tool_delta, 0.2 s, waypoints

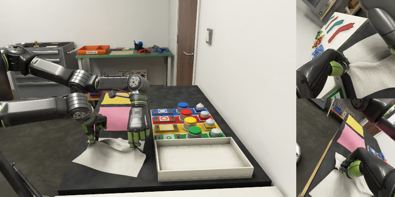R -219 455 697, 3 100 3, 11 -4 99, 0, tips 15 33 125, 23 46 124, 6 46 125, -10 43 56, -22 41 51. L -51 450 645, 6 100 -2, 7 2 100, 0, tips 18 -47 123, 24 -60 125, 6 -41 123, -11 -43 56, -22 -41 51. Base. Camera 494, -1 38 92, 100 2 0

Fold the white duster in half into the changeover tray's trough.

R499499494501500499500t501512496i499496498m500497498r499500500l500500500 L500500500t498494497i499506498m499501500r501500501l500500500 B500500500
